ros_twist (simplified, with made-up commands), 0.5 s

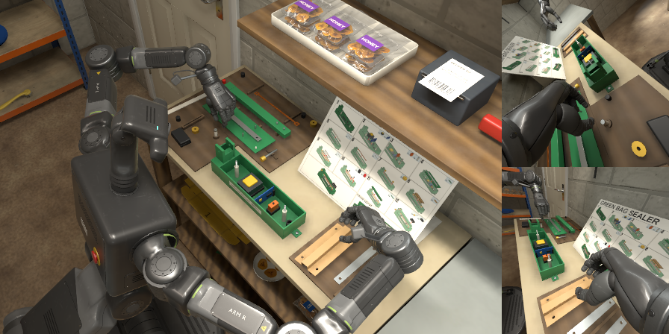R 522 -302 951, -28 43 -86, 64 75 17, 35, tips 15 22 124, 21 72 125, 4 72 125, -12 73 122, -28 74 109. L 455 259 894, 2 0 -100, -17 98 -1, 12, tips 15 -27 124, 15 -67 126, 6 -43 74, -10 -40 66, -21 -39 60. Base. Camera -15 -746 2000, 32 55 -77, 86 -51 0

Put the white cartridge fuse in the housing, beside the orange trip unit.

right_twist: {linear: {x: 0.000, y: 0.001, z: 0.000}, angular: {x: 0.00, y: 0.00, z: 0.00}}
right_gripper: {position: 0.035}
right_thumb: {thumb_x: 0.000, thumb_y: 0.000, thumb_z: 0.000}
right_index: {index_x: 0.000, index_y: 0.000, index_z: 0.000}
right_middle: {middle_x: 0.000, middle_y: 0.000, middle_z: 0.000}
right_ring: {ring_x: 0.000, ring_y: 0.000, ring_z: 0.000}
right_little: {little_x: 0.000, little_y: 0.000, little_z: 0.000}
left_twist: {linear: {x: -0.008, y: 0.030, z: -0.044}, angular: {x: 0.01, y: 0.01, z: 0.00}}
left_gripper: {position: 0.012}
left_thumb: {thumb_x: 0.000, thumb_y: 0.000, thumb_z: 0.000}
left_index: {index_x: 0.000, index_y: 0.000, index_z: 0.000}
left_middle: {middle_x: 0.000, middle_y: 0.000, middle_z: 0.000}
left_ring: {ring_x: 0.000, ring_y: 0.000, ring_z: 0.000}
left_little: {little_x: 0.000, little_y: 0.000, little_z: 0.000}
cmd_vel: {linear: {x: 0.000, y: 0.000}, angular: {z: 0.000}}
